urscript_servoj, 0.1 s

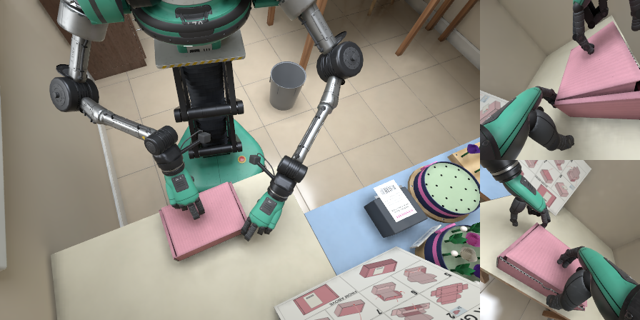R joints 29 34 -48 111 19 -72 40, 468 -82 856, 0 0 -100, 97 24 0, 66, tips 15 7 125, 24 88 126, 6 87 125, -10 41 63, -22 40 57. L joints 48 38 -67 82 63 -30 -8, 554 87 803, 13 -13 -98, -70 69 -18, 67, tips 15 -6 125, 24 -88 125, 6 -87 125, -10 -40 66, -22 -40 59. Torso joints 309. Base. Camera 715 7 1605, -43 8 -90, 17 99 1
servoj([0.5069, 0.5958, -0.8342, 1.9423, 0.3375, -1.2532, 0.6920]) # right
rq_move(80) # right
set_thumb([0.015, 0.007, 0.125]) # right
set_index([0.024, 0.088, 0.126]) # right
set_middle([0.006, 0.087, 0.125]) # right
set_ring([-0.010, 0.041, 0.063]) # right
set_little([-0.022, 0.040, 0.057]) # right
servoj([0.8385, 0.6642, -1.1775, 1.4255, 1.0948, -0.5284, -0.1382]) # left
rq_move(77) # left
set_thumb([0.015, -0.006, 0.125]) # left
set_index([0.024, -0.088, 0.125]) # left
set_middle([0.006, -0.087, 0.125]) # left
set_ring([-0.010, -0.040, 0.066]) # left
set_little([-0.022, -0.040, 0.059]) # left
set_torso([0.309])
set_base([0.000, 0.000, 0.0000])

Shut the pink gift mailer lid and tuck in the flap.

servoj([0.5474, 0.5692, -0.8298, 1.9005, 0.4295, -1.3434, 0.6542]) # right
rq_move(57) # right
set_thumb([0.015, 0.003, 0.124]) # right
set_index([0.024, 0.091, 0.125]) # right
set_middle([0.006, 0.094, 0.126]) # right
set_ring([-0.010, 0.041, 0.065]) # right
servoj([0.8388, 0.6635, -1.1776, 1.4246, 1.0955, -0.5289, -0.1388]) # left
set_little([-0.021, -0.040, 0.059]) # left
set_base([0.000, 0.000, -0.0001])
